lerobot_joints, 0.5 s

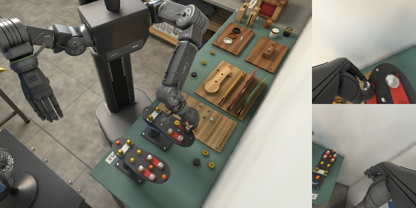R joints 6 122 24 100 -64 75 -158, 434 -369 476, 0 0 -100, 100 0 0, 81, tips 13 -10 103, 18 89 104, 3 90 105, -11 90 102, -24 88 86. L joints 118 0 -130 76 93 -75 114, 601 33 199, 0 0 -100, -72 -70 0, 8, tips 13 -23 104, 13 -51 105, 6 -37 62, -8 -34 55, -18 -33 50. Torso joints 662. Base. Camera 891 -315 1015, -47 30 -83, 52 85 2
{"right_j1.pos": 5.9, "right_j2.pos": 122.4, "right_j3.pos": 24.3, "right_j4.pos": 100.4, "right_j5.pos": -64.3, "right_j6.pos": 75.3, "right_j7.pos": -157.6, "right_grip.pos": 100, "right_thumb_x.pos": 12.5, "right_thumb_y.pos": -10.4, "right_thumb_z.pos": 103.3, "right_index_x.pos": 17.8, "right_index_y.pos": 89.0, "right_index_z.pos": 104.3, "right_middle_x.pos": 3.3, "right_middle_y.pos": 89.6, "right_middle_z.pos": 105.3, "right_ring_x.pos": -10.6, "right_ring_y.pos": 89.9, "right_ring_z.pos": 102.2, "right_little_x.pos": -23.7, "right_little_y.pos": 87.8, "right_little_z.pos": 85.8, "left_j1.pos": 117.8, "left_j2.pos": -0.2, "left_j3.pos": -130.3, "left_j4.pos": 76.0, "left_j5.pos": 93.2, "left_j6.pos": -75.0, "left_j7.pos": 114.0, "left_grip.pos": 10, "left_thumb_x.pos": 12.7, "left_thumb_y.pos": -23.5, "left_thumb_z.pos": 104.5, "left_index_x.pos": 13.0, "left_index_y.pos": -51.3, "left_index_z.pos": 105.3, "left_middle_x.pos": 5.6, "left_middle_y.pos": -36.8, "left_middle_z.pos": 62.2, "left_ring_x.pos": -8.3, "left_ring_y.pos": -33.6, "left_ring_z.pos": 55.1, "left_little_x.pos": -17.8, "left_little_y.pos": -32.5, "left_little_z.pos": 49.7, "t1.pos": 662.5, "forward.pos": 0.0, "left.pos": 0.0, "turn_left.pos": 0.0}

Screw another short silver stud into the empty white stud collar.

{"right_j1.pos": 6.2, "right_j2.pos": 122.1, "right_j3.pos": 24.1, "right_j4.pos": 100.4, "right_j5.pos": -64.4, "right_j6.pos": 75.5, "right_j7.pos": -157.7, "right_grip.pos": 100, "right_thumb_x.pos": 12.5, "right_thumb_y.pos": -10.3, "right_thumb_z.pos": 103.3, "right_index_x.pos": 17.8, "right_index_y.pos": 89.0, "right_index_z.pos": 104.3, "right_middle_x.pos": 3.3, "right_middle_y.pos": 89.6, "right_middle_z.pos": 105.3, "right_ring_x.pos": -10.6, "right_ring_y.pos": 89.9, "right_ring_z.pos": 102.2, "right_little_x.pos": -23.7, "right_little_y.pos": 87.8, "right_little_z.pos": 85.8, "left_j1.pos": 112.5, "left_j2.pos": 23.3, "left_j3.pos": -119.3, "left_j4.pos": 90.6, "left_j5.pos": 82.5, "left_j6.pos": -42.9, "left_j7.pos": 49.9, "left_grip.pos": 0, "left_thumb_x.pos": 12.8, "left_thumb_y.pos": -38.9, "left_thumb_z.pos": 100.0, "left_index_x.pos": 15.0, "left_index_y.pos": -37.3, "left_index_z.pos": 100.3, "left_middle_x.pos": 5.6, "left_middle_y.pos": -36.9, "left_middle_z.pos": 56.9, "left_ring_x.pos": -8.3, "left_ring_y.pos": -33.6, "left_ring_z.pos": 50.6, "left_little_x.pos": -16.9, "left_little_y.pos": -32.8, "left_little_z.pos": 47.0, "t1.pos": 662.7, "forward.pos": 0.1, "left.pos": 0.0, "turn_left.pos": 0.0}
